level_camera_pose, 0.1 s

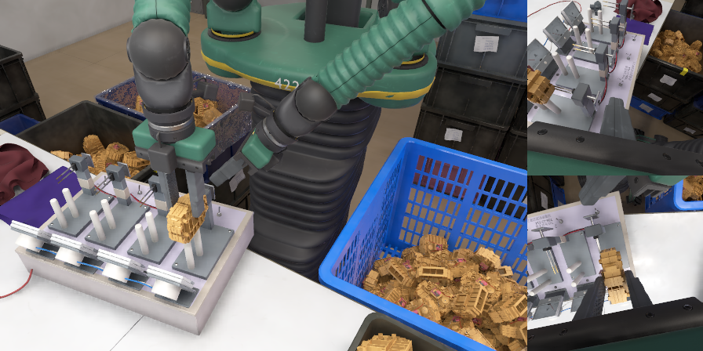R -131 458 489, 0 100 0, 93 0 -36, 34. L -93 515 626, -69 72 10, 26 11 96, 0. Camera 685, 0 63 78, 100 1 0
R467615372500600500593500464034 L477629407431572510526511596000

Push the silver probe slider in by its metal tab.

R467615372500600500593500464024 L477629407431572510526511596001
